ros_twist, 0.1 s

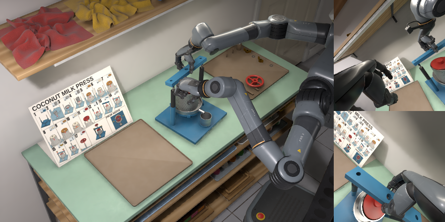R 639 158 1069, -20 2 -98, 98 -8 -20, 34, tips 17 21 123, 26 71 125, 6 71 125, -13 42 56. L 490 400 1162, 34 0 -94, -94 0 -34, 24, tips 17 -18 124, 26 -74 125, 6 -44 75, -13 -40 66. Base. Camera -144 1377 2236, 42 -57 -70, -81 -59 0

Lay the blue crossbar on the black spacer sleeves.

right_twist: {linear: {x: -0.013, y: -0.007, z: -0.020}, angular: {x: 0.00, y: 0.00, z: 0.00}}
right_gripper: {position: 0.020}
right_thumb: {thumb_x: 0.000, thumb_y: 0.000, thumb_z: 0.000}
right_index: {index_x: 0.000, index_y: 0.000, index_z: 0.000}
right_middle: {middle_x: 0.000, middle_y: 0.000, middle_z: 0.000}
right_ring: {ring_x: 0.000, ring_y: 0.000, ring_z: 0.000}
left_twist: {linear: {x: 0.000, y: 0.000, z: 0.000}, angular: {x: 0.00, y: 0.00, z: 0.00}}
left_gripper: {position: 0.024}
left_thumb: {thumb_x: 0.000, thumb_y: 0.000, thumb_z: 0.000}
left_index: {index_x: 0.000, index_y: 0.000, index_z: 0.000}
left_middle: {middle_x: 0.000, middle_y: 0.000, middle_z: 0.000}
left_ring: {ring_x: 0.000, ring_y: 0.000, ring_z: 0.000}
cmd_vel: {linear: {x: 0.000, y: 0.000}, angular: {z: 0.00}}
